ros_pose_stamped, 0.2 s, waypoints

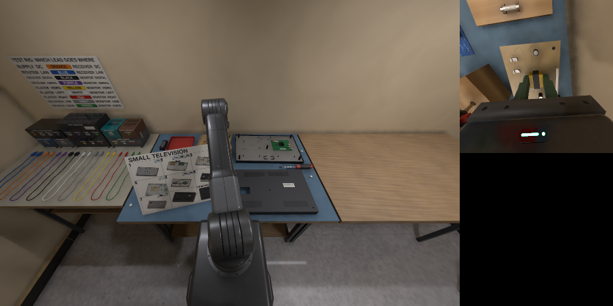R 796 50 52, 0 0 -100, 98 -18 0, 28. Base. Head 0 45. Camera -85 1 757, 71 0 -71, 0 -100 0
pose: {position: {x: 0.7963, y: 0.0502, z: 0.0519}, orientation: {x: -0.767, y: -0.642, z: 0.000, w: 0.000}}
gripper: {position: 0.0275}
base: {forward: 0.0000, left: 0.0000, turn_left: 0.000}
head: {pan: 0.001, tilt: 0.785}

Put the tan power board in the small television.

pose: {position: {x: 0.7955, y: 0.0457, z: 0.0568}, orientation: {x: -0.767, y: -0.642, z: -0.001, w: 0.000}}
gripper: {position: 0.0006}
